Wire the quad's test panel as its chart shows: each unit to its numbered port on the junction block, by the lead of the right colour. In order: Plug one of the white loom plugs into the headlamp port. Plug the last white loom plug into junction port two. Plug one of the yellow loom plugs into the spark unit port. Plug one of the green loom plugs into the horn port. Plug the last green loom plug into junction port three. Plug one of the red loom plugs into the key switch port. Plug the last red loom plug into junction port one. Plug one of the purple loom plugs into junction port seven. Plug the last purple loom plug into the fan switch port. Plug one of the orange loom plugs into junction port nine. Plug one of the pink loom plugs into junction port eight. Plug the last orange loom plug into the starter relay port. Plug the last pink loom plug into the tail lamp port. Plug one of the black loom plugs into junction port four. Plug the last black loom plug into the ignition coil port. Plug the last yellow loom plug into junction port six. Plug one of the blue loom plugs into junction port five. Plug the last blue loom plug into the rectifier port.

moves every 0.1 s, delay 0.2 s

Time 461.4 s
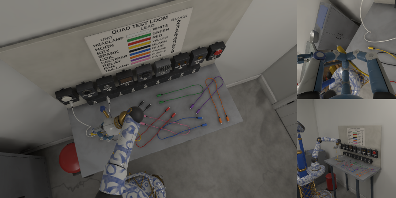C571 R441738291423562484561578513000t500492631i507503633m491502633e471688221

R502456502500513506500
R503456502500513507500
R503455502500513507500
R504456503500513506500
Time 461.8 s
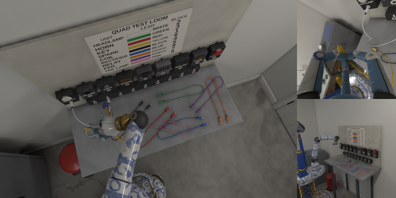C571 R442718292417556500556583500000t500492631i507503633m491502633e475685212

R504457503501513506500
R504456503502513506500
R503457502502512506500
R503461502501511506500
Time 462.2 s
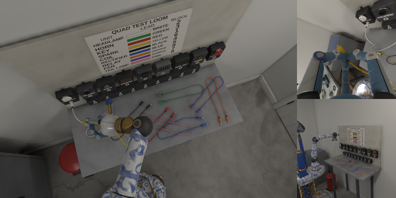C571 R443698294414548517547588490000t500492631i507503633m491502633e478684205

R503467502501509505500
R503472502502508504500
R502477502502507503500
R501480502501506503500
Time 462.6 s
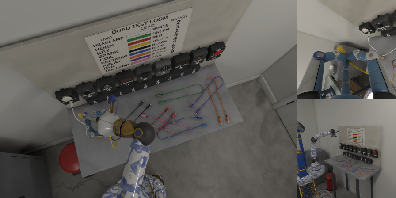C571 R445682295414542531539591485000t500492631i507503633m491502633e480683200

R501481502501505502500
R502483502501505502500
R502483502502505503500
R502482501502505503500
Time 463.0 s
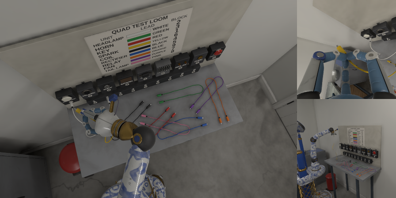C571 R445673296416538539535592484000t500492631i507503633m491502633e481683199

R502482501501505502500
R501482502501505502500
R501482502501505502500
R502482501502505502500
